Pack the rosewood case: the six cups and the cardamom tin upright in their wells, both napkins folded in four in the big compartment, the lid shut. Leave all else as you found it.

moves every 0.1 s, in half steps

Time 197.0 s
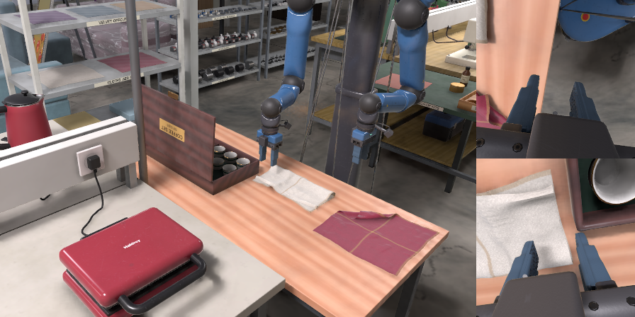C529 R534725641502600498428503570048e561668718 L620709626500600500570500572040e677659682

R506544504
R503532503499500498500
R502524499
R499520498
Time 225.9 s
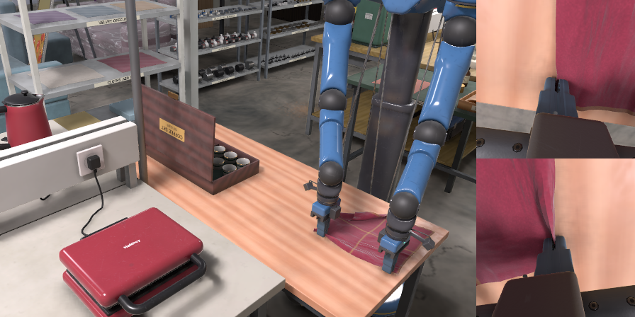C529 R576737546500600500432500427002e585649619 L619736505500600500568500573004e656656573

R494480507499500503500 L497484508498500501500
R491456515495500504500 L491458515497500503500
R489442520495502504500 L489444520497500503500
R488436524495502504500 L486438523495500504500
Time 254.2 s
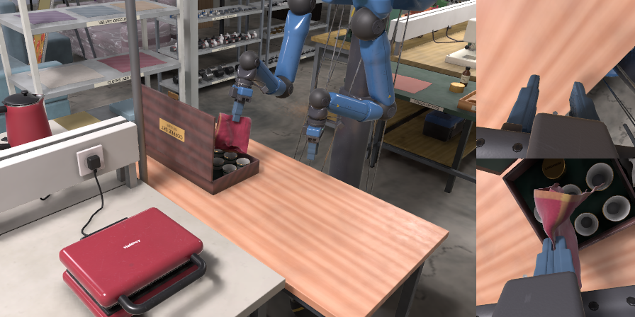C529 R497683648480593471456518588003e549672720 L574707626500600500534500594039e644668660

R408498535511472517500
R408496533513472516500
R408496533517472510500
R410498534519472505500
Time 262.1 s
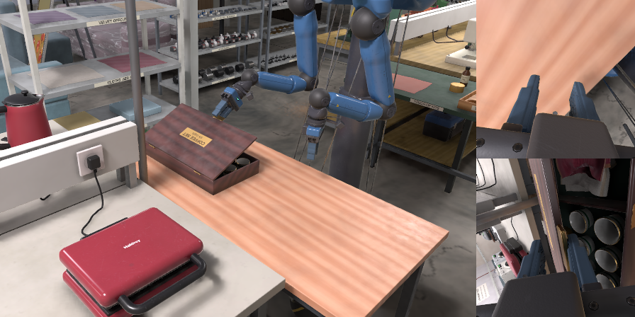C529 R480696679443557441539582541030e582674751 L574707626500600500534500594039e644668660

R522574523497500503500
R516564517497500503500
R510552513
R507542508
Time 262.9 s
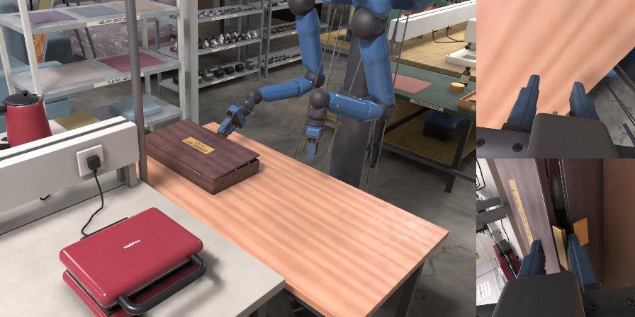C529 R485716683442554439537584539030e589671754 L574707626500600500534500594039e644668660

R500512500
R500510500
R500508500
R500506500
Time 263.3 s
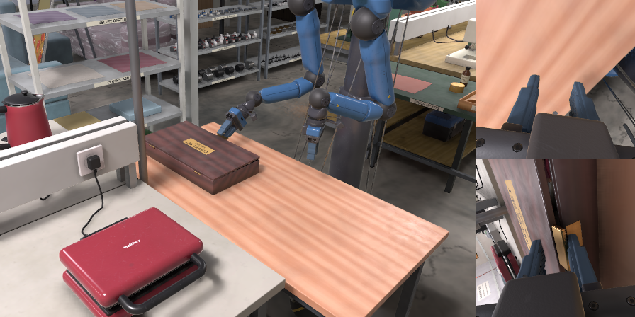C529 R485718683442554439537584539030e589671754 L574707626500600500534500594039e644668660

R500504500
R500506500
R500506500499500503500
R500506500
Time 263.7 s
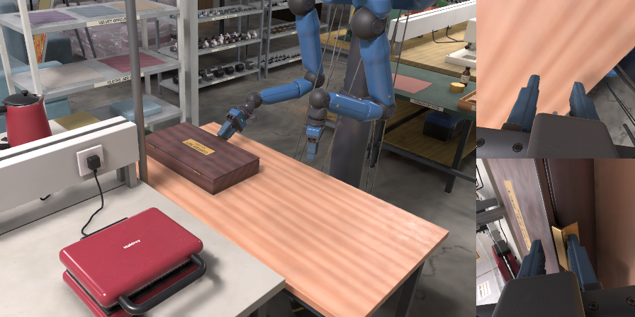C529 R485719683441553439537585538030e589671754 L574707626500600500534500594039e644668660

R501506502
R500506500
hold
hold
hold
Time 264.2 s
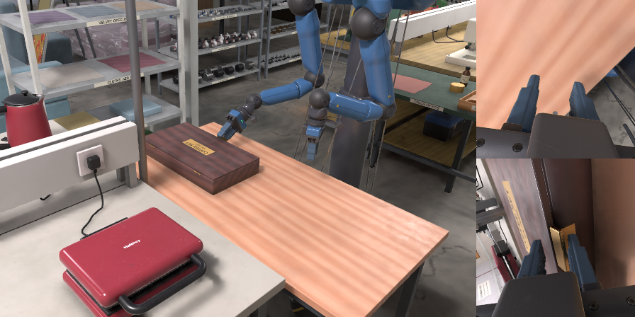C529 R484720683441553439536585538030e589671754 L574707626500600500534500594039e644668660

R514490514 L500500500500500500540
R526476526 L500500500500500500540
R526464528503500497500 L500500500500500500540
R524454523504500494518 L502498499500500500540
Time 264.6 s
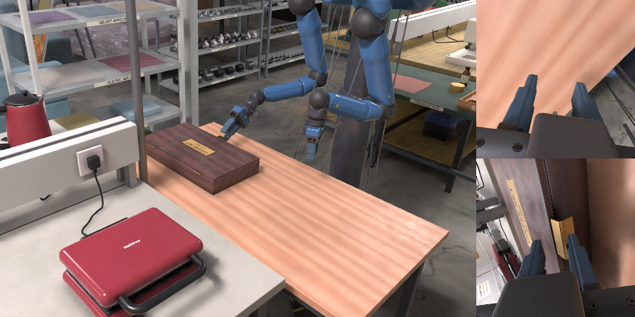C529 R489716687442554439537584539030e595669755 L574707626500600500534500594052e644668660

R522440521510500492500 L500498500500500500540
R520428522513500488540 L500500500500500500528
R520420522514500486540
R519420520514500486540 L500500500
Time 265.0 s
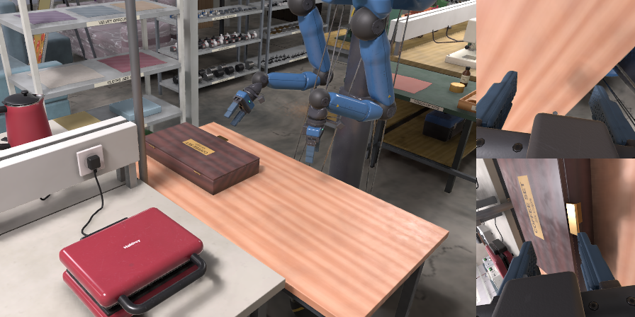C529 R494700692447564444544577546060e599668756 L574707626500600500534500594094e644668660

R516432517513500488534
R512448513510500492500
R507470506
hold
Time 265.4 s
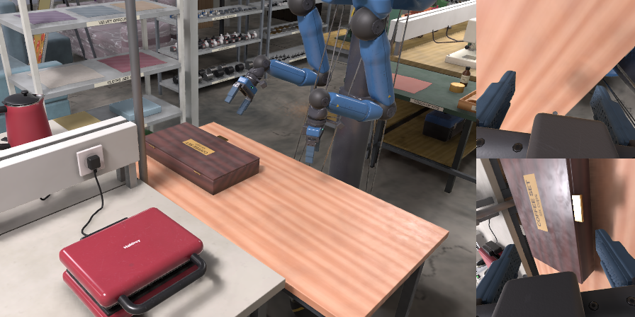C529 R496689695451571449549571551094e597669755 L574707626500600500534500594094e644668660

hold
R500500500
hold
hold
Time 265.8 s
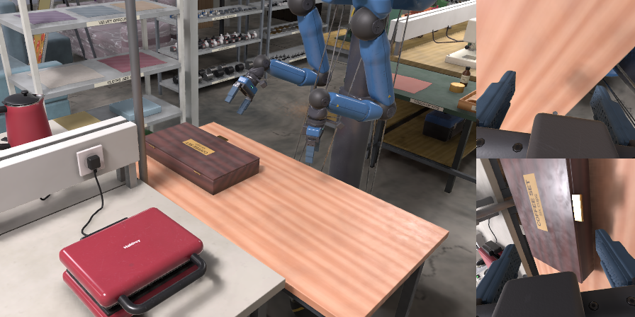C529 R497689695451571449549571551094e597669755 L574707626500600500534500594094e644668660

hold
hold
hold
hold
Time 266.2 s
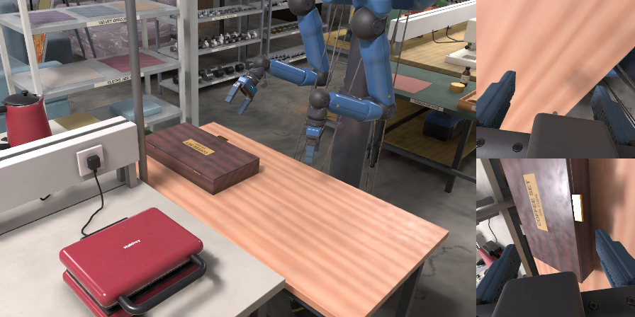C529 R497689695451570449549571551094e597669755 L574707626500600500534500594094e644668660

done
